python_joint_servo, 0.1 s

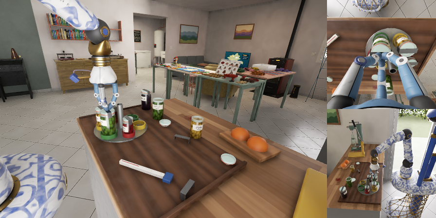R joints -34 8 -12 115 2 57 -39, 403 147 140, 1 0 -100, 50 87 1, 0, tips 0 -6 147, 6 4 147, -6 4 147. Torso joints 570. Base. Camera 244 -432 366, 54 75 -38, 81 -58 3
arm.servo_j([-0.591, 0.137, -0.203, 2.005, 0.035, 0.996, -0.676])
arm.gripper.move(0.000)
arm.move_thumb(0.000, -0.006, 0.147)
arm.move_index(0.006, 0.004, 0.147)
arm.move_middle(-0.006, 0.004, 0.147)
torso.move(0.570)
base.move(0.000, 0.000, 0.000)

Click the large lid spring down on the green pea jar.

arm.servo_j([-0.589, 0.157, -0.203, 2.019, 0.038, 0.967, -0.681])
arm.move_thumb(0.000, 0.001, 0.144)
arm.move_index(-0.003, -0.001, 0.143)
arm.move_middle(0.002, -0.001, 0.143)
torso.move(0.568)
